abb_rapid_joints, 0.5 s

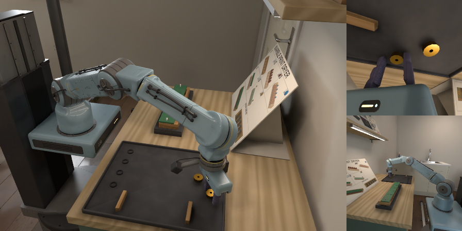R joints 35 60 14 45 -40 91 -82, 660 -345 23, 0 1 -100, -51 86 0, 40. Torso joints 354. Base. Camera 655 -872 575, -16 84 -53, 98 20 2
MoveAbsJ [34.9,60.0,14.4,44.9,-39.5,91.1,-82.1], vmax, fine, tool0;
g_MoveTo 40.2;
Set_torso [353.6];
Set_base [0.0,0.0,0.0];

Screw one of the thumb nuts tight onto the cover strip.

MoveAbsJ [35.0,60.2,14.4,44.8,-39.3,90.3,-81.9], vmax, fine, tool0;
g_MoveTo 18.2;
Set_base [0.0,-0.2,0.0];
